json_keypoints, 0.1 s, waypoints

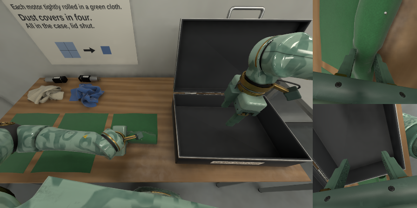R 399 -197 234, 1 1 -100, -100 0 -1, 66. L 340 190 27, 45 8 -89, -88 -14 -46, 37. Base. Head 8 52. Camera 140 11 569, 62 9 -78, 15 -99 0
{"right": {"points": [398.6, -197.7, 353.6, 442.1, -197.1, 233.8, 356.4, -196.9, 233.3]}, "left": {"points": [285.7, 180.4, 133.7, 314.9, 185.8, 14.1, 364.5, 193.5, 39.9]}, "base": [0.0, 0.0, 0.000], "head": [0.148, 0.899]}

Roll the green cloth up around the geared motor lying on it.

{"right": {"points": [400.3, -196.9, 353.6, 442.4, -196.6, 233.3, 356.7, -196.3, 233.9]}, "left": {"points": [298.3, 183.8, 138.2, 318.2, 187.3, 17.3, 364.7, 194.6, 35.7]}, "base": [0.1, 0.2, -0.001], "head": [0.146, 0.898]}
